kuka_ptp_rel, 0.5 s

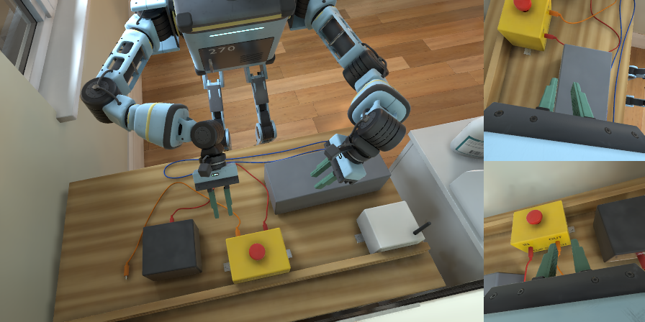R joints 118 31 -91 95 -140 68 73, 693 -130 131, 77 1 -64, 2 -100 1, 25. L joints 107 19 -47 57 -97 96 -57, 665 128 168, 2 -52 -85, -100 0 -2, 25. Torso joints 361. Base. Camera 989 -84 869, -51 3 -86, 16 98 -6

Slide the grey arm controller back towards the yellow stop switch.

R: PTP_REL {A1 4.32, A2 14.88, A3 1.91, A4 4.75, A5 8.35, A6 -4.07, A7 -10.51}
L: PTP_REL {A1 -0.91, A2 10.29, A3 0.08, A4 8.59, A5 0.26, A6 6.18, A7 0.00}
SET_torso({t1 -2.5})
